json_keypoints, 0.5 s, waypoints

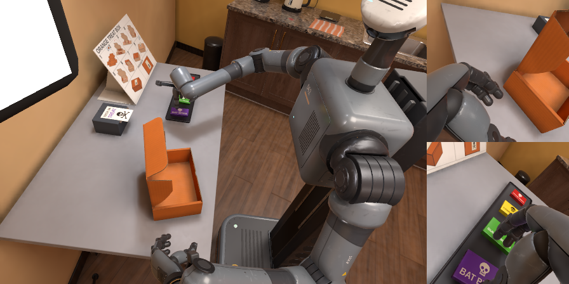R 547 -395 78, 2 0 -100, 5 -100 0, 64, tips 17 7 124, 27 87 125, 6 87 125, -16 87 121. L 427 279 127, -33 -74 -59, -94 18 29, 60, tips 17 -8 124, 27 -85 125, 6 -85 124, -16 -85 121. Base. Camera 400 525 804, -4 -69 -73, -99 -7 12
{"right": {"points": [544.6, -395.3, 197.7, 545.2, -353.1, 77.8, 549.6, -436.6, 77.6], "thumb": [17.3, 6.8, 123.7], "index": [27.2, 87.0, 124.7], "middle": [5.6, 86.8, 124.5], "ring": [-16.2, 86.9, 120.9]}, "left": {"points": [465.6, 367.0, 198.5, 388.8, 285.8, 139.2, 464.3, 271.2, 115.8], "thumb": [16.9, -8.3, 123.5], "index": [27.0, -85.0, 124.9], "middle": [5.6, -85.3, 124.4], "ring": [-16.0, -84.9, 121.2]}, "base": [0.0, 0.0, 0.000]}

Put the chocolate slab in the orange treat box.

{"right": {"points": [538.1, -401.5, 137.8, 536.4, -359.4, 17.9, 544.8, -442.5, 17.7], "thumb": [17.2, 7.4, 123.6], "index": [27.4, 87.0, 124.8], "middle": [5.6, 86.6, 124.5], "ring": [-16.6, 87.2, 120.8]}, "left": {"points": [465.8, 367.1, 198.3, 389.1, 285.8, 139.0, 464.3, 271.3, 115.7], "thumb": [17.0, -8.4, 123.5], "index": [27.4, -85.3, 125.0], "ring": [-16.3, -85.0, 121.4]}, "base": [0.1, 0.0, 0.000]}
